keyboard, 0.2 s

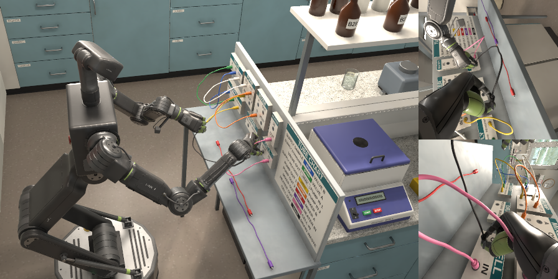R 297 1255 1386, 76 61 25, -32 0 95, 1, tips 16 35 124, 17 56 126, 6 45 63, -10 42 56, -22 42 51. L 60 1254 1516, 56 60 57, -71 -1 71, 2, tips 15 -34 124, 17 -57 126, 7 -45 63, -10 -43 56, -22 -42 51. Base. Camera 1373, 5 66 75, 100 -7 0

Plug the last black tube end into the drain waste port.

R> d4 q1 x1 thumb 0 2 -1 index 0 -2 -2 middle 0 0 -1 ring 0 1 0 L> x2
